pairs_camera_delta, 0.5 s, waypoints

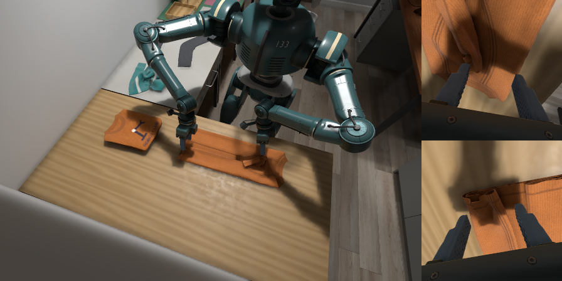R -112 9 951, -9 70 70, 31 -65 69, 61. L 237 28 935, 16 71 68, 31 -69 65, 58. Base. Camera 1673, 1 -50 -87

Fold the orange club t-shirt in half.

R: position x=+1 y=-3 z=+0 rotation rx=+1.0 ry=-2.0 rz=-1.8 grip=-3 | L: position x=-4 y=+11 z=-10 rotation rx=+2.6 ry=-0.5 rz=+0.0 grip=-12 | base forward=+0 left=+0 turn_left=+0.0
